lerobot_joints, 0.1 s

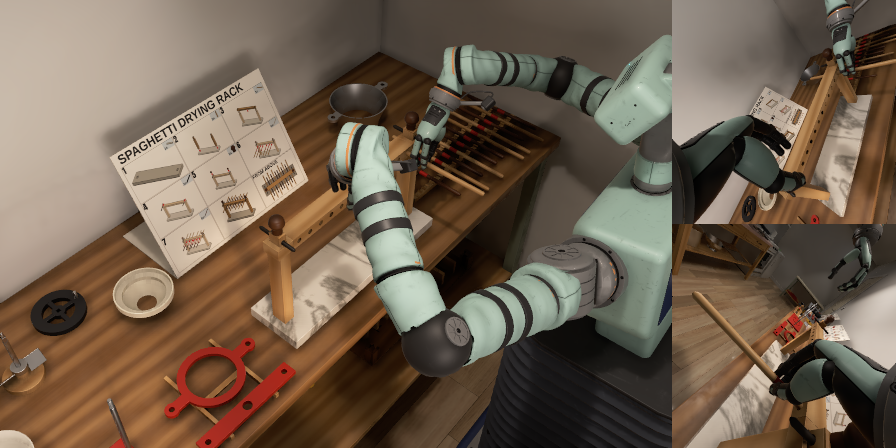R joints 81 38 -46 97 120 -85 6, 470 31 245, 1 10 -99, 0 99 10, 5, tips 13 33 104, 18 51 107, 4 51 107. L joints 79 104 -39 109 140 -89 31, 440 332 386, 0 0 -100, -87 50 0, 35, tips 12 -16 105, 18 -63 105, 4 -63 105. Torso joints 223. Base. Camera -125 1042 1250, 44 -54 -72, -77 -64 1
{"right_j1.pos": 81.0, "right_j2.pos": 37.7, "right_j3.pos": -45.7, "right_j4.pos": 96.7, "right_j5.pos": 119.7, "right_j6.pos": -85.1, "right_j7.pos": 5.5, "right_grip.pos": 7, "right_thumb_x.pos": 12.9, "right_thumb_y.pos": 33.2, "right_thumb_z.pos": 104.4, "right_index_x.pos": 18.5, "right_index_y.pos": 51.2, "right_index_z.pos": 106.8, "right_middle_x.pos": 3.7, "right_middle_y.pos": 50.9, "right_middle_z.pos": 107.4, "left_j1.pos": 79.3, "left_j2.pos": 103.8, "left_j3.pos": -38.7, "left_j4.pos": 109.2, "left_j5.pos": 140.2, "left_j6.pos": -89.4, "left_j7.pos": 31.2, "left_grip.pos": 43, "left_thumb_x.pos": 12.2, "left_thumb_y.pos": -15.6, "left_thumb_z.pos": 104.7, "left_index_x.pos": 17.8, "left_index_y.pos": -62.7, "left_index_z.pos": 105.3, "left_middle_x.pos": 3.5, "left_middle_y.pos": -62.9, "left_middle_z.pos": 105.2, "t1.pos": 222.8, "forward.pos": 0.0, "left.pos": 0.0, "turn_left.pos": 0.0}

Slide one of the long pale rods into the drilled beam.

{"right_j1.pos": 81.3, "right_j2.pos": 37.1, "right_j3.pos": -45.6, "right_j4.pos": 94.4, "right_j5.pos": 119.8, "right_j6.pos": -85.4, "right_j7.pos": 3.9, "right_grip.pos": 0, "right_thumb_x.pos": 13.1, "right_thumb_y.pos": 41.4, "right_thumb_z.pos": 101.6, "right_index_x.pos": 18.0, "right_index_y.pos": 47.6, "right_index_z.pos": 105.9, "right_middle_x.pos": 4.0, "right_middle_y.pos": 47.7, "right_middle_z.pos": 105.9, "left_j1.pos": 79.3, "left_j2.pos": 103.9, "left_j3.pos": -38.7, "left_j4.pos": 109.2, "left_j5.pos": 140.3, "left_j6.pos": -89.4, "left_j7.pos": 31.1, "left_grip.pos": 43, "left_thumb_x.pos": 12.4, "left_thumb_y.pos": -14.8, "left_thumb_z.pos": 104.4, "left_index_x.pos": 18.3, "left_index_y.pos": -63.4, "left_index_z.pos": 105.7, "left_middle_x.pos": 2.9, "left_middle_y.pos": -63.0, "left_middle_z.pos": 105.8, "t1.pos": 222.8, "forward.pos": 0.0, "left.pos": 0.0, "turn_left.pos": 0.0}
